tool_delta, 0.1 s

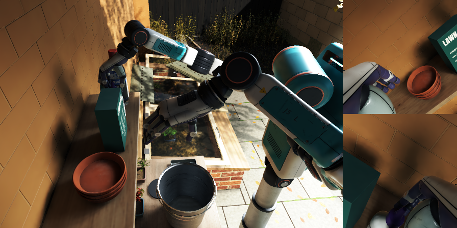R -221 453 731, 2 98 -18, -100 0 -8, 30, tips 15 23 122, 21 69 124, 4 68 122, -12 63 119, -28 65 108. L -9 378 399, -21 98 -2, 97 21 8, 89, tips 15 5 122, 21 -99 120, 4 -100 123, -12 -100 120, -28 -99 100. Camera 1205, 0 62 79, 100 0 0

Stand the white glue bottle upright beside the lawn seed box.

R504499478499500500518t500491500i500511499m500512500r500512500l500513499 L500499500500500500501t500500500i500500500m500500500l500500500
